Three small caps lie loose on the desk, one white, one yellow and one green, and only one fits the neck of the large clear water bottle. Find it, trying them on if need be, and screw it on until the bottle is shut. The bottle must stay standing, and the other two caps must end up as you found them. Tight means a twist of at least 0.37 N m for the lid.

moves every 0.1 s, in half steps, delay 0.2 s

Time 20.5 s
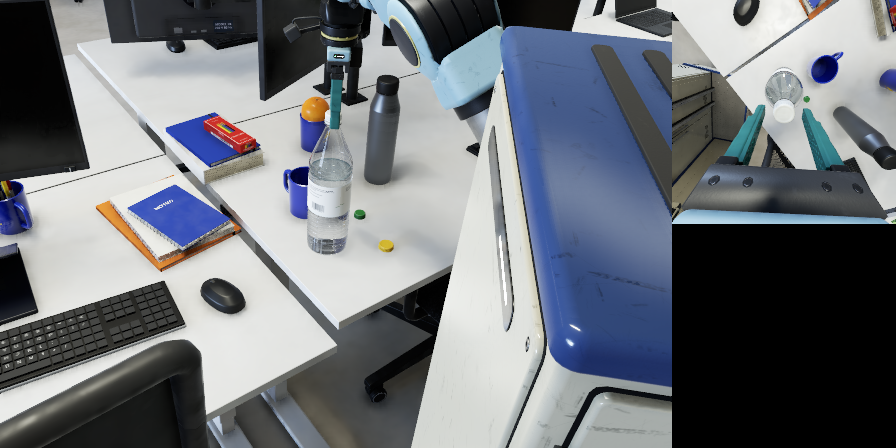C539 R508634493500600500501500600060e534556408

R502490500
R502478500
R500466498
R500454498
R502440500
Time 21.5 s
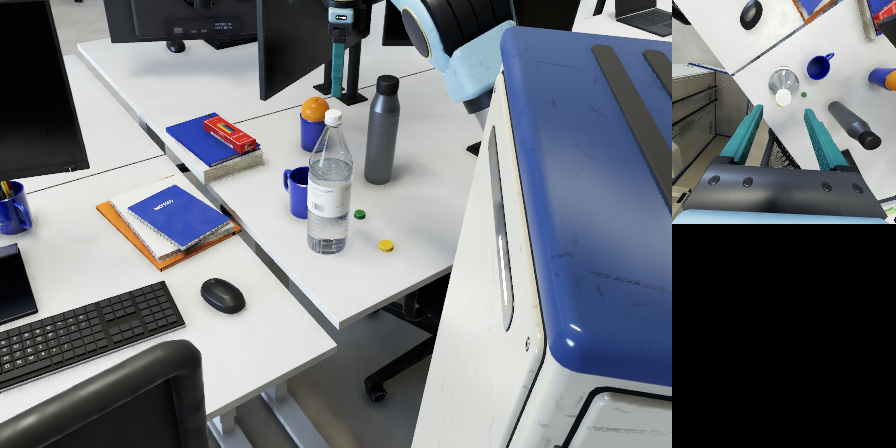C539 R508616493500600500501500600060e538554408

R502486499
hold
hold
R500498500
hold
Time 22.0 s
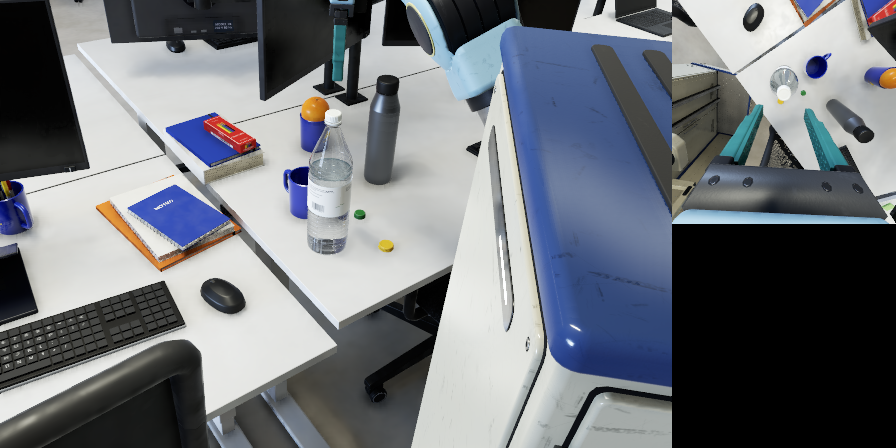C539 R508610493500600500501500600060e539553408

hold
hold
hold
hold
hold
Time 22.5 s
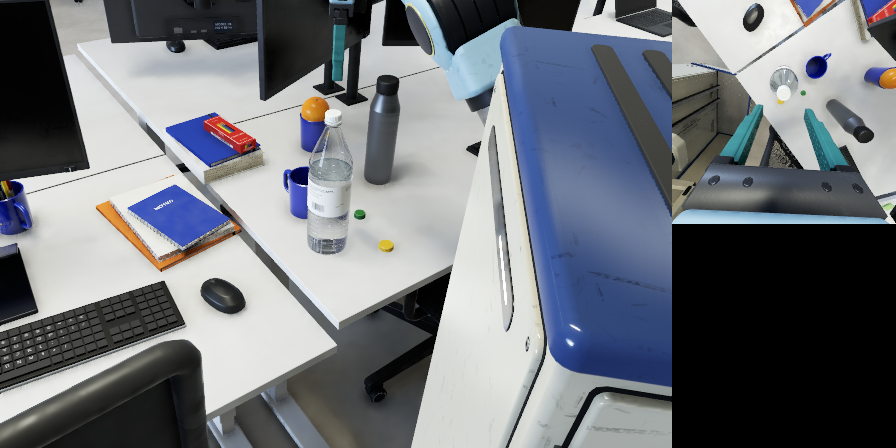C539 R508610493500600500501500600060e539553409

hold
hold
hold
hold
hold
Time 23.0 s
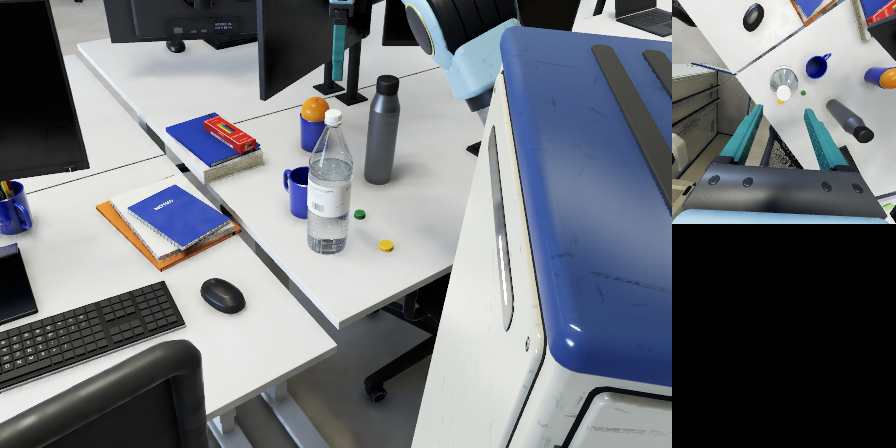C539 R508610493500600500501500600060e539553409

done
